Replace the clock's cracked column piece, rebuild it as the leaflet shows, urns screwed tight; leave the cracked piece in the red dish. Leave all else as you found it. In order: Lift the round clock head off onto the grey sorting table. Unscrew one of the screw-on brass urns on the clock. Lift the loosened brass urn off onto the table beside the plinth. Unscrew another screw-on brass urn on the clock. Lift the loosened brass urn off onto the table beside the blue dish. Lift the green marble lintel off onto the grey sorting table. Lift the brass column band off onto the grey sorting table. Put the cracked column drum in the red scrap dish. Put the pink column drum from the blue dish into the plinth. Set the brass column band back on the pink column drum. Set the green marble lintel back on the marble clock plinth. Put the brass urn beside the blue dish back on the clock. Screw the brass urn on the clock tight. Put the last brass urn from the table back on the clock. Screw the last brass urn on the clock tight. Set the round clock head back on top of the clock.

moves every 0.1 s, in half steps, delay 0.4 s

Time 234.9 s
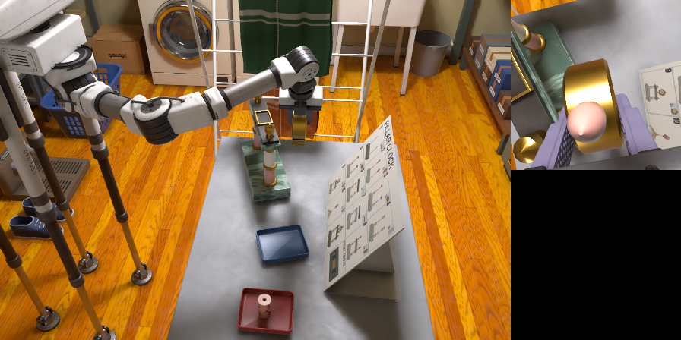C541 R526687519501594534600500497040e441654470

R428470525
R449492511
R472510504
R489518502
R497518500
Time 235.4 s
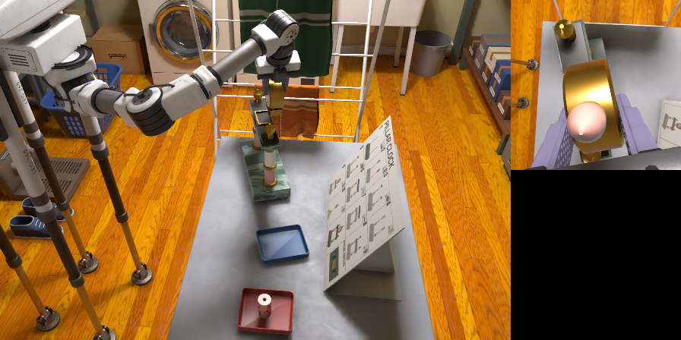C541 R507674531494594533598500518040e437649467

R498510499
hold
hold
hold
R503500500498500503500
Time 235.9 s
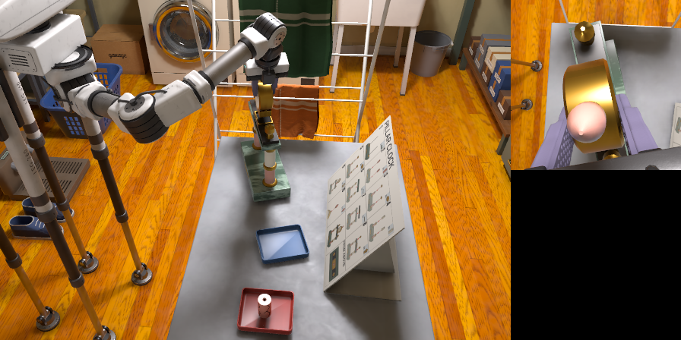C541 R503678531493594533598500518040e435651464

R504502501494500508500
R503504502492500511500
R505506504490500513500
R503508502491500508500
R503508502494502505500e507486513
R500506500498502503500e501482506
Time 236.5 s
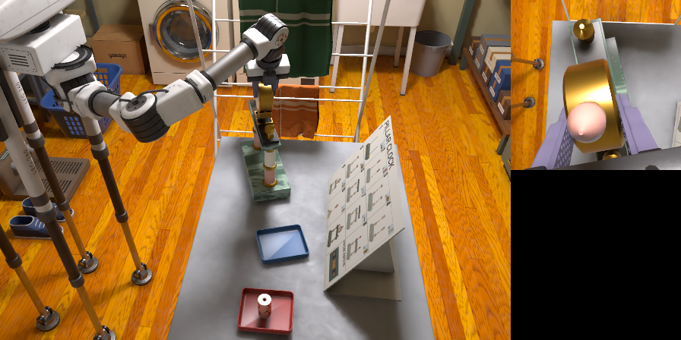C541 R504678531490595531598505518040e437650467

R500506500499500502500e498484503
R502504504e500494503
R505500506e505498506
R507498510e507500508
R507498510e504496508
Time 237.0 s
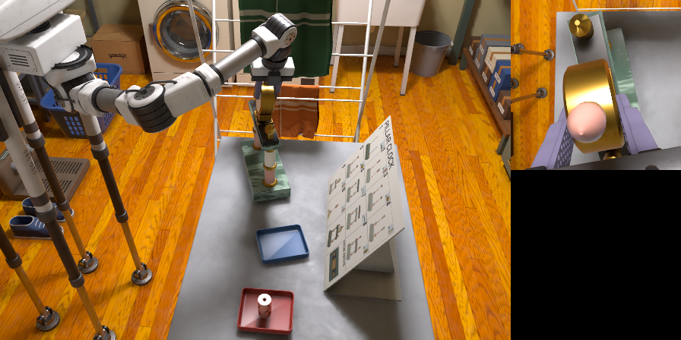C541 R504681532484595525598512517040e439647470

R505498506505502494500e496502495
R503500502508502489500e486510479
R500504500513502487500
R498504499514500485500
R500506497512500484500
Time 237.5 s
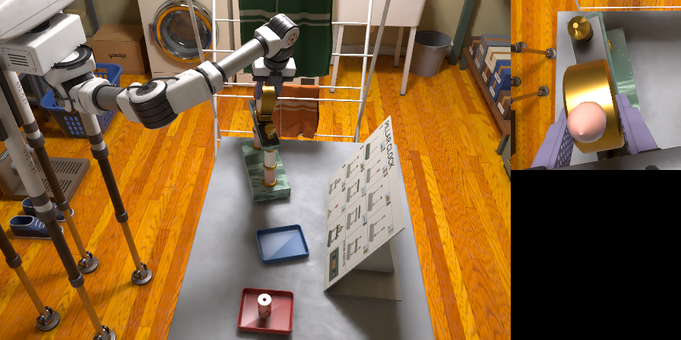C541 R505682533482596524598514517040e440646472

R500508497510500487500
R500508497
R500508497504500495500
hold
hold
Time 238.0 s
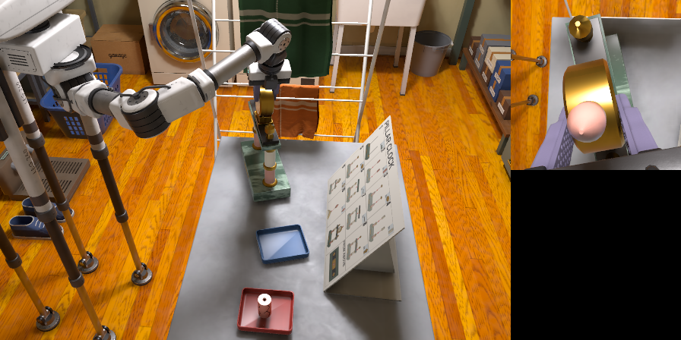C541 R503683532491595531598503518040e435650465

hold
R503502500
R503502500500500500528
hold
hold
hold
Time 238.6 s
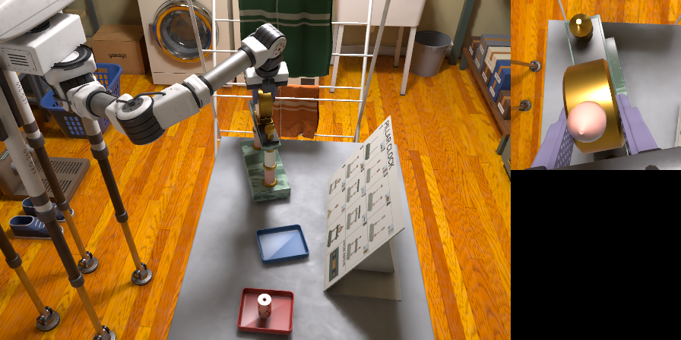C541 R503684532493594534598501518040e434651463

hold
hold
hold
hold
R499488494
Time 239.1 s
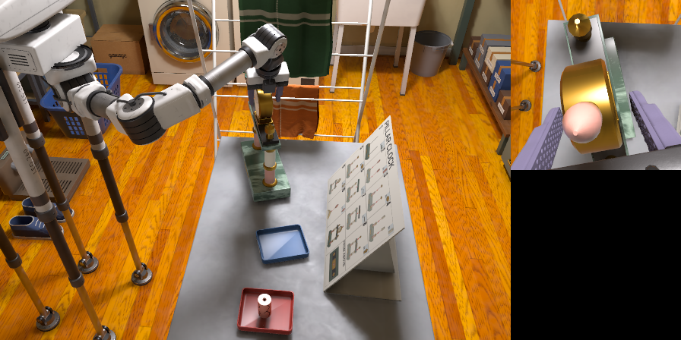C541 R503684532493594534598501518068e434651463

R500472490
R502452484
R503440480
R502442481
R499450492
R486452515
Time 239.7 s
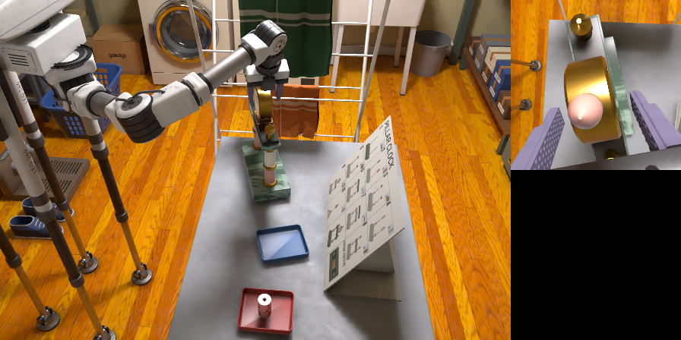C541 R504678530494594534598500518068e433649464

R474454541
R464454558
R463456562
R471466548
R481478528
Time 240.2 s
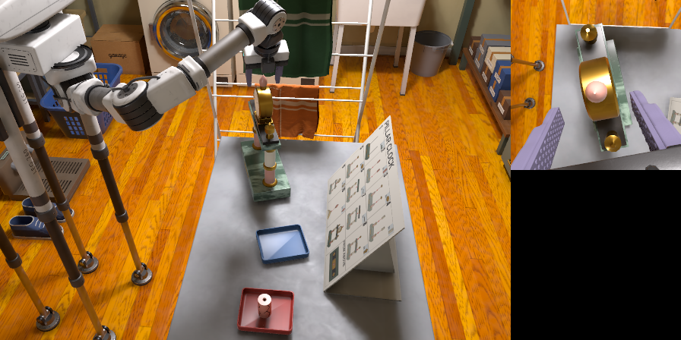C541 R501664531494594534598500518068e433641466

R490490513
hold
hold
hold
hold
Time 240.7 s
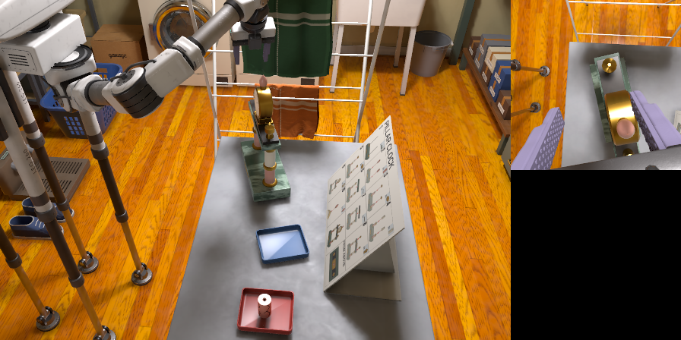C541 R494657542494594533598500518068e433636469

hold
hold
hold
hold
hold
